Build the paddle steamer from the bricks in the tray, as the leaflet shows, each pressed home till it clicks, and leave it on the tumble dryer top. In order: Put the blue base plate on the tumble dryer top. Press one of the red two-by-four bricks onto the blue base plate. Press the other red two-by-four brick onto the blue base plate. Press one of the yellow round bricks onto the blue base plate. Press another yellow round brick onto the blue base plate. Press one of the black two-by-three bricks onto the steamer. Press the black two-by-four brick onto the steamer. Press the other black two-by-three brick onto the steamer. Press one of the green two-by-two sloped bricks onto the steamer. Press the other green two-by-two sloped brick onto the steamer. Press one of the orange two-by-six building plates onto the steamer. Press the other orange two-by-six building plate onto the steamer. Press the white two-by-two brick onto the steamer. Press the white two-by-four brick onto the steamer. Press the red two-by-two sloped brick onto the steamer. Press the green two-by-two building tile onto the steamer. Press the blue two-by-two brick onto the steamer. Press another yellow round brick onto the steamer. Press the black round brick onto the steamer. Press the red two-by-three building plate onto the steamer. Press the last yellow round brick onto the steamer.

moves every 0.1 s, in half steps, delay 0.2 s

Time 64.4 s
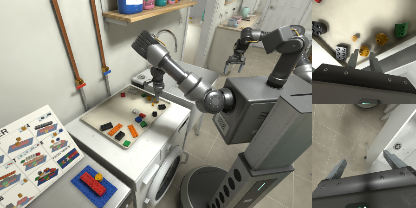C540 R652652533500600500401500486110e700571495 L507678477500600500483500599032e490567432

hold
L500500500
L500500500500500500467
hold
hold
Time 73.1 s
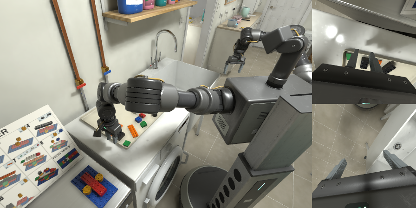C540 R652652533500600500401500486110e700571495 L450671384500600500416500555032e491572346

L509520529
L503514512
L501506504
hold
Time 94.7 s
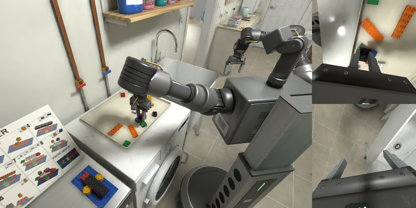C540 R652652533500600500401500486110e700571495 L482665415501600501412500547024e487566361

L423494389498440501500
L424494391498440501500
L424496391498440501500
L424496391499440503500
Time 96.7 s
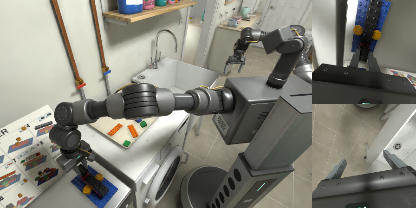C540 R652652533500600500401500486110e700571495 L427665338500600500444500417024e489578344

hold
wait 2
L502502499
L504506499
L502514499
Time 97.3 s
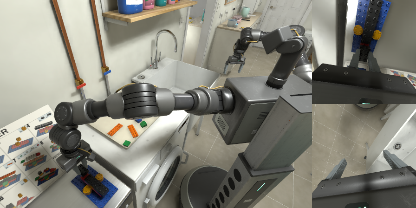C540 R652652533500600500401500486110e700571495 L427666339500600500444500417024e489578344

L502522499
L500522500
L501518497
L501512497
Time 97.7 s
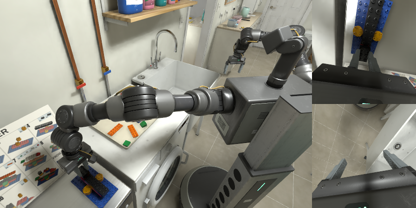C540 R652652533500600500401500486110e700571495 L428668338500600500444500417024e489579343

L502510499
L502508499
L500510500
L500512500
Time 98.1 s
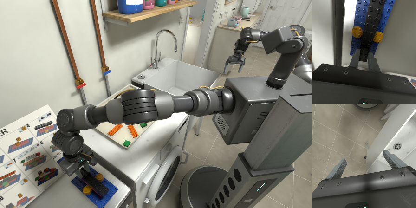C540 R652652533500600500401500486110e700571495 L428672338500600500444500417024e489581343

L500514500
L500520500
L500522500
L500520500
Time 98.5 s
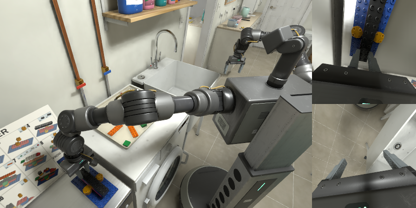C540 R652652533500600500401500486110e700571495 L428673338499600500444500417024e489582342

hold
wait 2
L500510500
L500500500499500498510
L500498500499500498508
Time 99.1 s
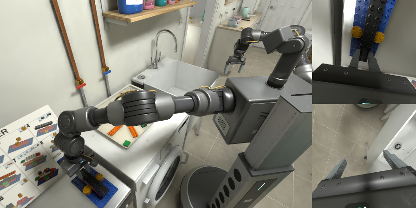C540 R652652533499600500401499486110e700571495 L428673338499600500444500417024e488583342

hold
L503500501500500500500
L503494501
L501464502
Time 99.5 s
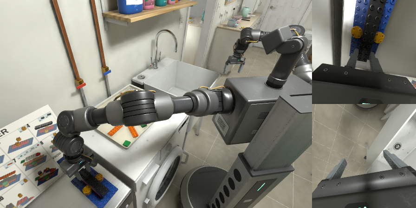C540 R652652533500600500401500486110e700571495 L428673338500600500444500417033e489582342

L504438509
L518450551500504500500
L534478596500508500500
L542498621500510500500
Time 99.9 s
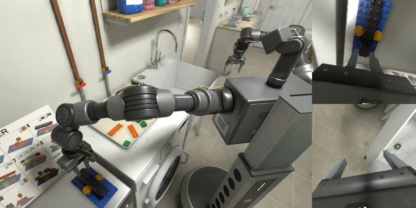C540 R652652533500600500401500486110e700571495 L428667339500600500444500417032e490578343

L544506625500510500500
L544508627502510499500
L544508627502510499500
L544508627502510499500
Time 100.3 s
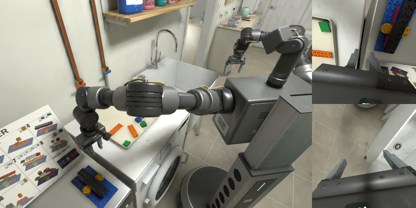C540 R652652533500600500401500486110e700571495 L437665365499600499438499422032e493574343

L545508628499510498500
L543508627499510498500
L544508627502510499500
L544508625502510499500e465504568
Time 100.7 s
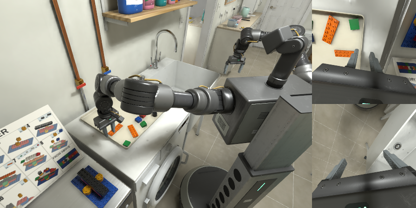C540 R652652533500600500401500486110e700571495 L447666391500600499432499426032e488575348

L544506627502510499500e466498582
L545508628500510500500e467498591
L544508625500510500500e467516589
L539508614502510499500e468530586
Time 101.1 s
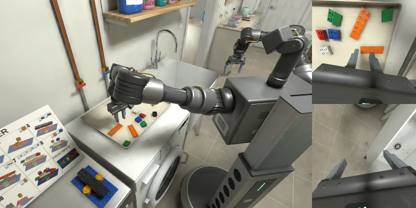C540 R652652533500600500401500486110e700571495 L455668415500600500428500431032e481577363

L535506602502508499500
L533504599502508499500
L534502596502508499500
L535502598502508499500
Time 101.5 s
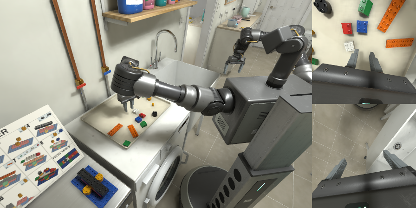C540 R652652533500600500401500486110e700571495 L465669441500600499423499436032e474582382

L537504608502508499500
L541504619503510501500
L543506623502510499500
L542506621502510499500
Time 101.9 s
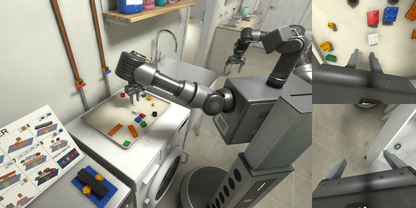C540 R652652533500600500401500486110e700571495 L471670459500600499420500440032e475579402

L536504606502510499500
L531502589503508501500
L522508560503506501500
L513516538
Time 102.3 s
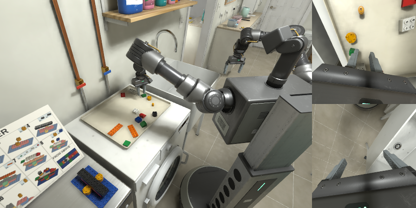C540 R652652533500600500401500486110e700571495 L481672486500600499416500446032e484575428

L505516517502502499500
L500508506
hold
L500498500
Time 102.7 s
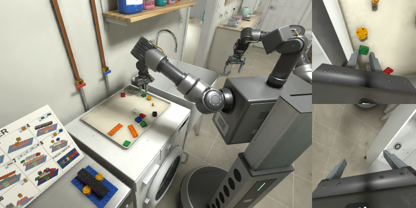C540 R652652533500600500401500486110e700571495 L483675493500600499415500448032e488576437

hold
hold
L500510500
L501518502
L500518500
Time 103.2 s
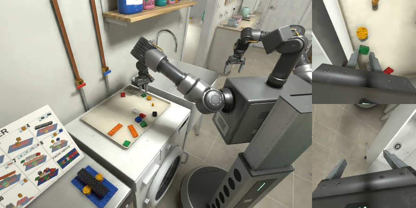C540 R652652533500600500401500486110e700571495 L483675493500600500415500448032e488576437

L500514500
hold
hold
hold
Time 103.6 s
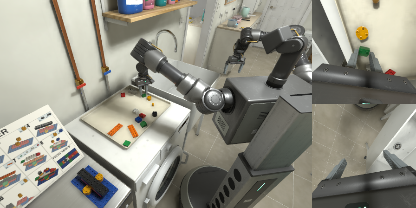C540 R652652533500600500401500486110e700571495 L483678493500600500415500448032e488578438

L502500499500500500467
hold
hold
hold
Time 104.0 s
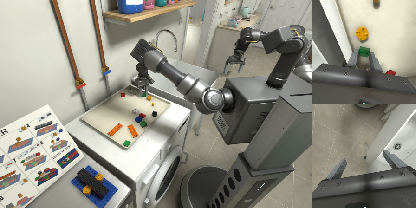C540 R652652533500600500401500486110e700571495 L483679493500600500415500448027e488578438

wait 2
L500464500
L497434493500502500500
L490436452500510500500
L478460408500520500500
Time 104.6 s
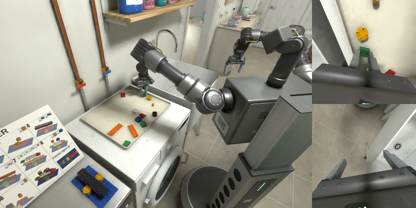C540 R652652533500600500401500486110e700571495 L483677493500600500415500448024e488577437

L469480381500524500500
L464492372498526501500
L466498372498526501500
L468498371498528501500
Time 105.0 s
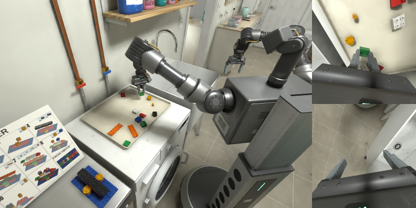C540 R652652533500600500401500486110e700571495 L480667481500600501410500456024e482572419

L472496376498528501500e489508382
L471498380498526501500e515470399
L469496375496524501500e526464399
L470496372498526501500e530474397
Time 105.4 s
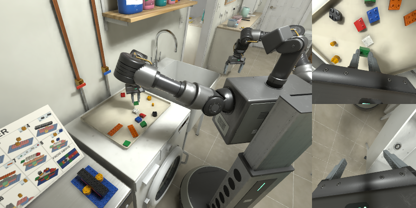C540 R652652533500600500401500486110e700571495 L472666451500600501403500477024e476576392

L468496373498528501500
L466496372498526501500
L467494369497526499500
L467494369500526500500e546482417
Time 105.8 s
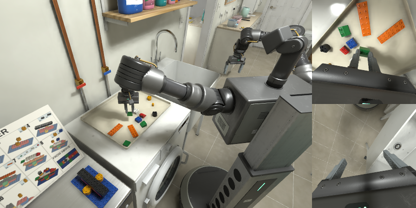C540 R652652533500600500401500486110e700571495 L465665425500600501400500496024e482569371

L468494373500526500500e546486426
L470496372498526501500e544486439
L468496371498528501500
L466496373498528501500
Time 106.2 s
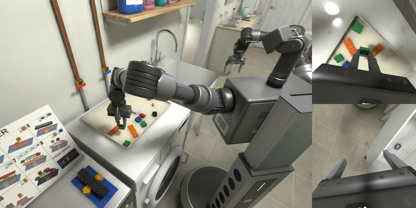C540 R652652533500600500401500486110e700571495 L458664398500600501401500515024e491565353

L468494373498528501500
L468494373498526501500
L469496375500526500500
L471496385500526500500
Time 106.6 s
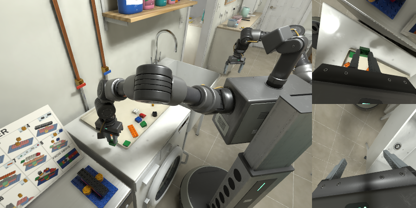C540 R652652533500600500401500486110e700571495 L451664371500600500406500535024e499563344

L472498397499522503500e504498499
L478498412499518503500
L484506439498514501500
L490516465498508501500
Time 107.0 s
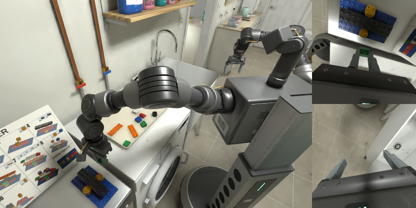C540 R652652533500600500401500486110e700571495 L445663346500600501414500551024e502563341

L495516483
L498508494
L500502500500500500500
hold
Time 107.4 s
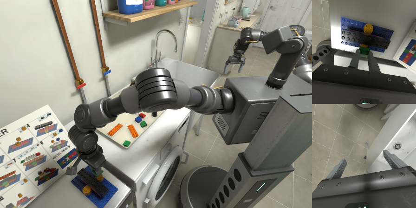C540 R652652533500600500401500486110e700571495 L442665337500600500418500557024e501565340

hold
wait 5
L500502500
L499506498
L500514500
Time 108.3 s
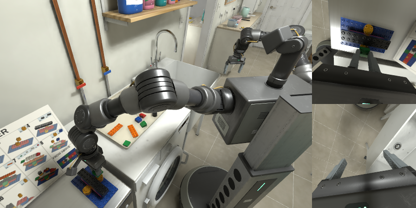C540 R652652533500600500401500486110e700571495 L442666337500600500418500557024e500565340

L500520500
L500522500
L499518498
L499514498
